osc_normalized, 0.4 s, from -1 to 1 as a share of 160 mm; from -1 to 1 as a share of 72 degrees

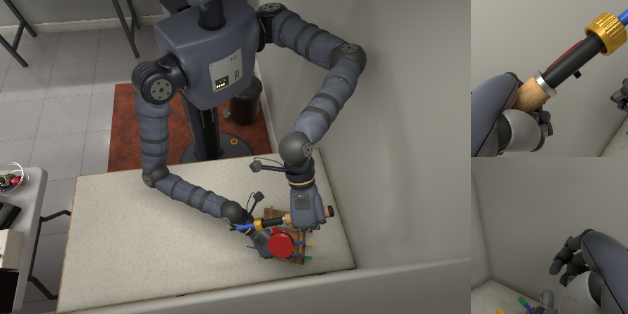R 649 -140 151, 50 58 -64, 87 -27 42, 10, tips 17 28 106, 18 63 107, 6 43 74, -10 40 65, -21 38 59. L 633 -120 365, 36 28 -89, -70 71 -6, 0, tips 14 -61 112, 21 -41 67, 4 -39 65, -11 -35 63, -20 -30 57. Base. Camera 627 -361 1032, -35 28 -90, 60 80 2

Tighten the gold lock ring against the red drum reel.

[0.278, 0.596, -0.053, -0.011, 0.191, -0.047, 0.83, 0.000, -0.013, 0.015, -0.005, 0.020, 0.015, 0.000, 0.001, 0.011, 0.000, 0.000, 0.014, -0.002, 0.002, 0.006, 0.148, 0.302, 0.225, 0.137, -0.015, 0.040, 1.00, 0.000, 0.000, 0.000, 0.000, 0.000, 0.000, 0.000, 0.000, 0.000, 0.000, 0.000, 0.000, 0.000, 0.000, 0.000, 0.000, 0.000, 0.000]
